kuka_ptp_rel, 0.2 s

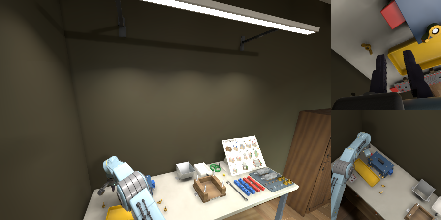R joints -29 63 -8 49 -13 74 24, 701 307 114, 8 4 -100, -39 -92 -7, 24. Torso joints 581. Base. Camera 29 158 773, 94 -27 -21, -28 -96 0

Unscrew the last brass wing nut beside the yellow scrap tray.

PTP_REL {A1 0.96, A2 -0.62, A3 -4.17, A4 0.34, A5 2.42, A6 4.29, A7 13.23}
